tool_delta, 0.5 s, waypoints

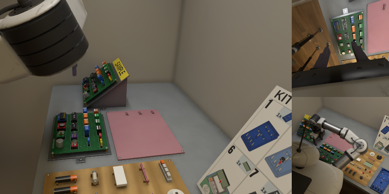R -230 247 688, 0 100 0, 97 0 26, 60. Camera 1293, 3 41 91, 100 -7 0

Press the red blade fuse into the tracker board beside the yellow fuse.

done
